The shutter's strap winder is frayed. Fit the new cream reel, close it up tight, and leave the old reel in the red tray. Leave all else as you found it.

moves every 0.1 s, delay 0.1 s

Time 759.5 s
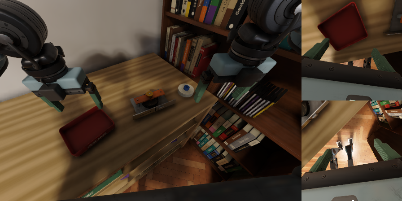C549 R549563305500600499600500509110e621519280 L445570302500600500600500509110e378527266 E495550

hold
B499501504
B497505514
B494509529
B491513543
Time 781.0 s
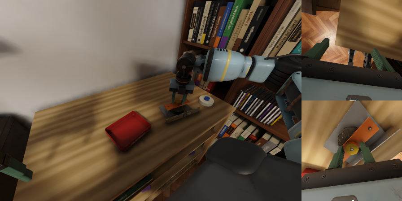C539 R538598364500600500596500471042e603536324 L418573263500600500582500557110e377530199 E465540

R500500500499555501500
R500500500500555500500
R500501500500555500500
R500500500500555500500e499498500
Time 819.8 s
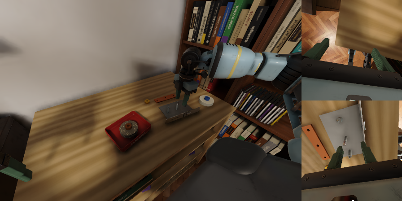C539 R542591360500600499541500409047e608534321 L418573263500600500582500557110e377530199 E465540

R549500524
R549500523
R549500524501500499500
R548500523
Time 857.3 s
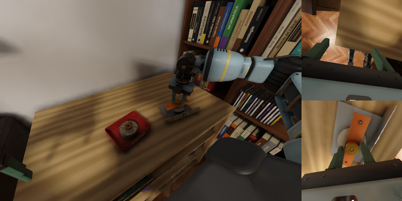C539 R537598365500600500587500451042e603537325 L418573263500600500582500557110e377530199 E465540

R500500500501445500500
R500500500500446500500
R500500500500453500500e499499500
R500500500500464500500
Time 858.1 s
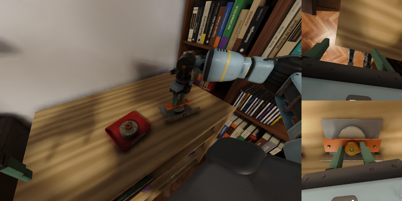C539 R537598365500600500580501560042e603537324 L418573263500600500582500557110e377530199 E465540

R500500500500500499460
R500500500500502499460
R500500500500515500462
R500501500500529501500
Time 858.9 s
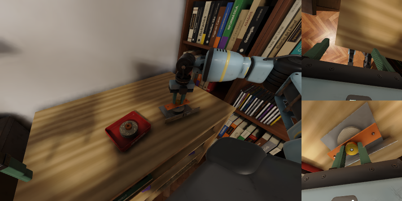C539 R537598365500600500600500495031e603537325 L418573263500600500582500557110e377531199 E465540

R500501500499556501500
R500501500500555501500
R500501500500555501500
R500501500500556501500e500497499
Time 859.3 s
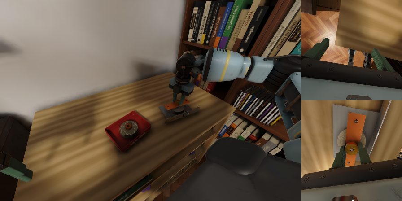C539 R537598365501600500564500423031e603537325 L418573263500600500582500557110e377531199 E465540

R500501500500556501500
R500501500500555501500
R500501500500555501500
R500501500500556500500
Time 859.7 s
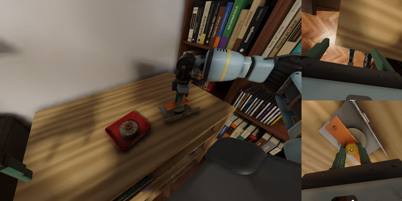C539 R537598364500600500487500401031e603536325 L418573263500600500582500557110e377531199 E465540

R500501500500556500500e499498500
R500501500500555500500
R500501501499555500500
R500501501499556501500e499498500
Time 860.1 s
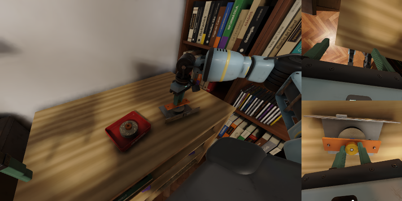C539 R537598365500600500418501443031e603536325 L418573263500600500582500557110e377531199 E465540

R500501501500556501500
R500501501500555501500
R500501501500555501500
R500501501500555501500e499498500
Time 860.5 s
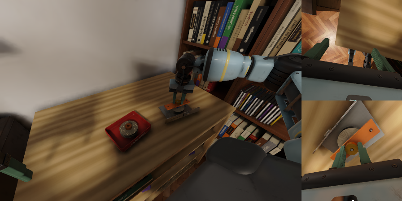C539 R537598365501600500402501522031e603536325 L418573263500600500582500557110e377531199 E465540

R500501501500556501500
R500501501500556501500
R500501501500556501500
R500501501500554501500e501498499
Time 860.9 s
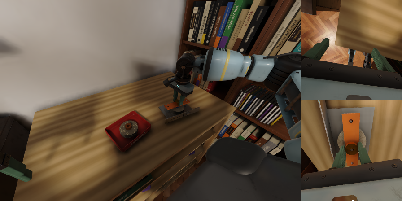C539 R537598364501600500451500587031e603535325 L418573263500600500582500557110e377530199 E465540

R500501501500547501500
R500501500500536501500
R500501500500521500500
hold
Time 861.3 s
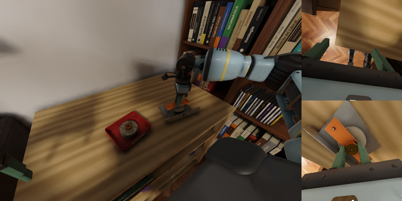C539 R537598365500600500511500599031e603535325 L418573263500600500582500557110e377530199 E465540

hold
hold
R500501500500500500511
hold
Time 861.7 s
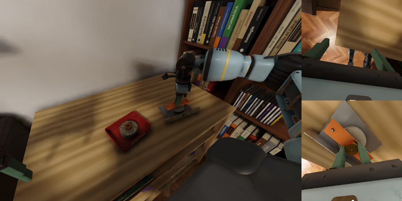C539 R537598365500600500514500599033e603535325 L418573263500600500582500557110e377530199 E465540

hold
hold
R500499500500492500500
R500499500500478500500
R500500500500464500500
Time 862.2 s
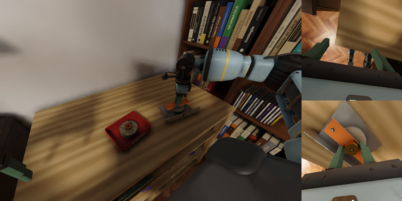C539 R537598364500600500510500600042e603535325 L418573263500600500582500557110e377530199 E465540

R500500501501453500500e499498500
R500500501501447500500
R500499500500445500500
R501500499500445499500
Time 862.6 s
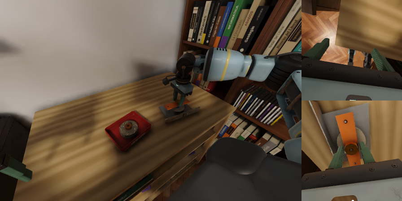C539 R537598365500600500447500585042e603535325 L418573263500600500582500557110e377530199 E465540

R500500500501444500500e500500500
R500500500501444500500
R500500500500445500500
R500501500500445499500e499499500
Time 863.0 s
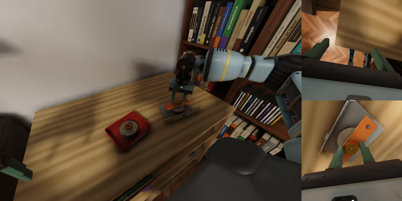C539 R537598365500600500402500518042e603536324 L418573263500600500582500557110e377531199 E465540

R500500500501445500500
R499499500501444500500
R500500500500444499500
R500501500500445499500e499498500
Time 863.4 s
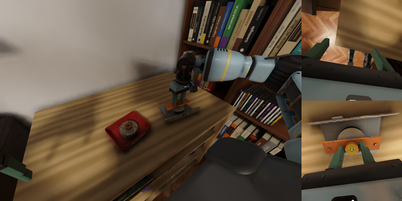C539 R537598364500600500420500440042e603536324 L418573263500600500582500557110e377530199 E465540

R500501500500445500500
R500499500500445500500
R501500500500445500500
R500500500501444500500e501499499
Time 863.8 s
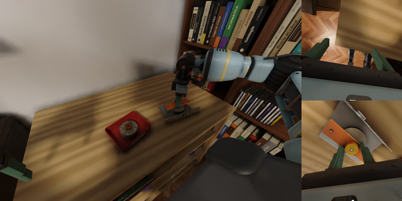C539 R537598364500600500491500400042e603536325 L418573263500600500582500557110e377530199 E465540

R500500500501445500500
R500499500500445500500
R500501500500445499500
R500500500501445499500e499499500
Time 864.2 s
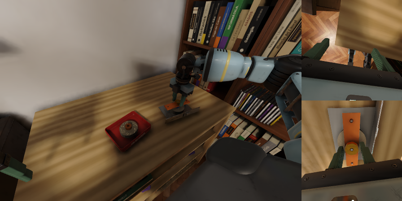C539 R537598365500600500567500426042e603536325 L418573263500600500582500557110e377531199 E465540

R500500500501444500500
R500500500500444500500
R500500500500445499500
R500500500500449499500e499499500
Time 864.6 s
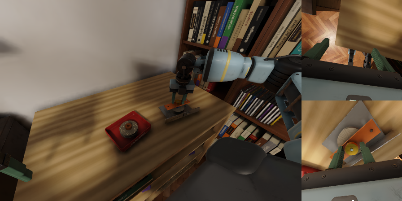C539 R538598364500600500600500500042e603537324 L418573263500600500582500557110e377530199 E465540

R500500500500458500500
R500500500500472500500
R500500500500487500500
hold
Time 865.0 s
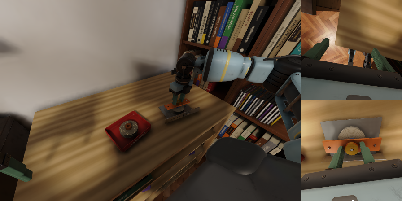C539 R537598364500600500582500558042e603537325 L418573263500600500582500557110e377530199 E465540

hold
hold
R500500500500500500460
R500500500500500500460
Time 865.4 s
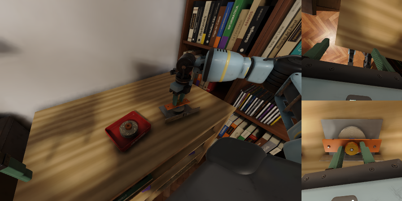C539 R537598364500600500580500560039e603537325 L418573263500600500582500557110e377530199 E465540

R500500500500500500468
hold
R500500500500508500500
R500500500500521500500
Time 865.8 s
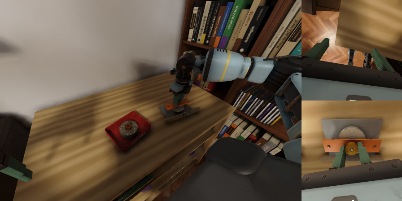C539 R537598364500600500581500559031e603537325 L418573263500600500582500557110e377530199 E465540

R500500500500535500500e499498500
R500501500500547500500
R500501500500553500500
R500501500500555501500e499499500
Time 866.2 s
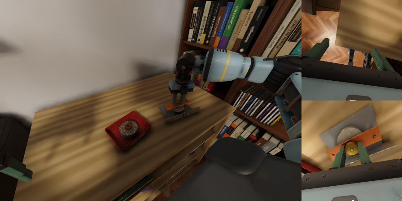C539 R537598365500600500600500506031e603537325 L418573263500600500582500557110e377530199 E465540

R500501500500556501500
R500501500500556501500
R500501500500555501500
R500501500500555501500e500497499
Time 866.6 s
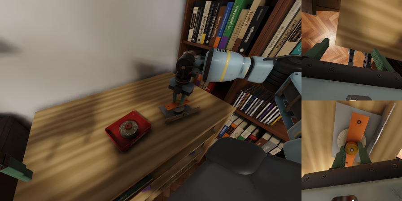C539 R537598364501600500572500430031e603537325 L418573263500600500582500557110e377530199 E465540

R500501500500556501500
R500501500500556501500
R500501500500555501500
R500501500500555501500e499498500
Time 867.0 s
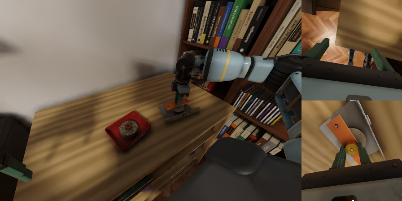C539 R537598364500600500497500400031e603536325 L418573263500600500582500557110e377530199 E465540

R500501500500556501500
R500501500500556501500
R500501500499555501500
R500501500499555501500e499498500
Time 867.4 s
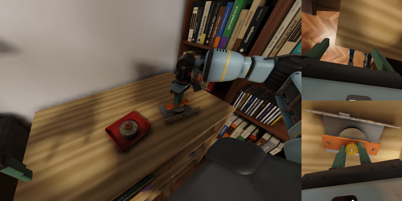C539 R537599365500600501424501435031e603536325 L418573263500600500582500557110e377530199 E465540

R500501500499556501500
R500501500499556501500
R500501500500555501500
R500501500500555501500e499498500
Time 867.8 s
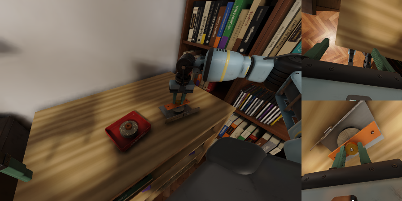C539 R537599364500600500401500512031e603536325 L418573263500600500582500557110e377531199 E465540

R500501500500555501500
R500501500500556501500
R500501500500556501500
R500501500500555501500e501498499
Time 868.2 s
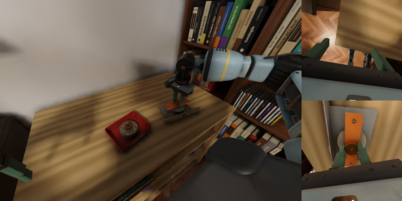C539 R537598364501600500442500582031e603535325 L418573263500600500582500557110e377530199 E465540

R500501500500551501500
R500501500500543501500
R500501500500529501500
R500501500500513500500
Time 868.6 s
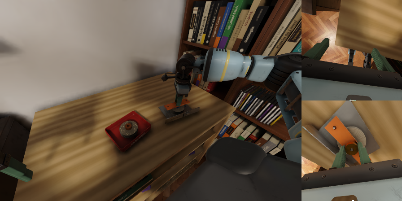C539 R537599365500600500508500600031e603535325 L418573263500600500582500557110e377531199 E465540

hold
hold
R500501500500499500511
hold
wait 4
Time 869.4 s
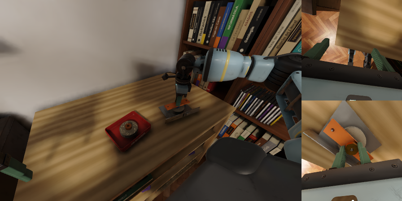C539 R537599365500600500514500599031e603535325 L418573263500600500582500557110e377531199 E465540

hold
hold
R500499500500498500500
R500499500500487500500
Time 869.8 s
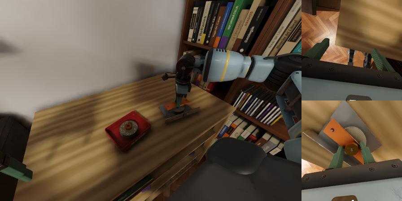C539 R537599364500600500514500599042e603535325 L418573263500600500582500557110e377531199 E465540

R500500501500474500500
R500500501500461500500e499498500
R500500500500453500500
R500499500501449500500
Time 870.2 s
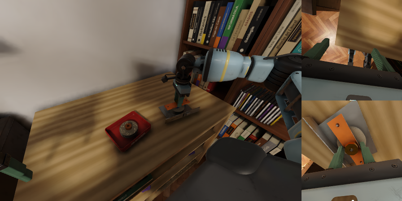C539 R537599365500600500478500597042e603535325 L418573263500600500582500557110e377530199 E465540

R500500500501449499500
R500500500500449499500e500500500
R500500500500449500500
R500500500500449500500
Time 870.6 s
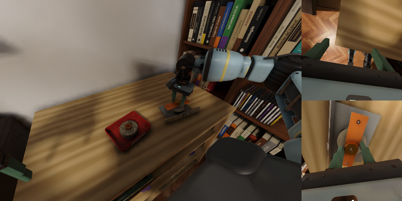C539 R537599365500600500417500555042e603536325 L418573263500600500582500557110e377530199 E465540

R500501500501449500500e499499500
R500500500501448500500
R500500500500448500500
R500500500500449499500
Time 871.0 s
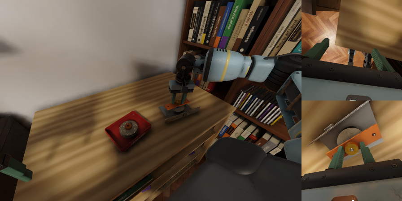C539 R537599365500600500402500481042e603535324 L418573263500600500582500557110e377530199 E465540

R500500500501449499500e500500500
R500500500501449500500
R500500500500449500500
R500500500500449500500e499499500
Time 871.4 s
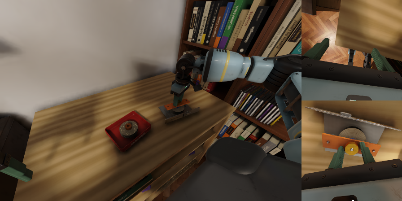C539 R537599365500600501442500418042e603536325 L418573263500600500582500557110e377531199 E465540

R500500500500448500500
R500500500501448500500
R500500500501449499500
R500500500500449499500e499499500
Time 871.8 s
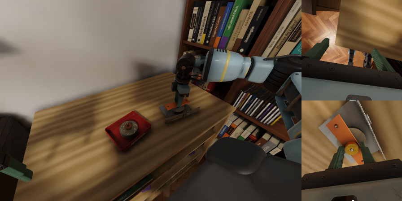C539 R537599365500600500516500401042e603537324 L418573263500600500582500557110e377531199 E465540

R500500500500449499500
R500500500500448500500
R500500500500450500500e499499500
R500500500500457500500
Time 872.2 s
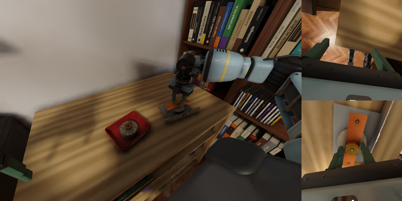C539 R537599365500600500580500440042e603537325 L418573263500600500582500557110e377530199 E465540

R500500500501466500500
R500500500500481500500
R500500500
hold
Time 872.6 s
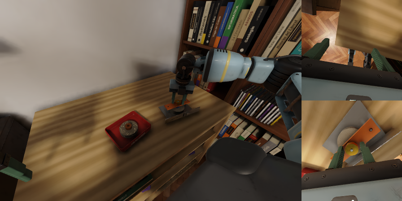C539 R537599365500600500599500486042e603537324 L418573263500600500582500557110e377530199 E465540

hold
R500499500
R500499500500500500460
R500499500500500500460
R500499500500500500460
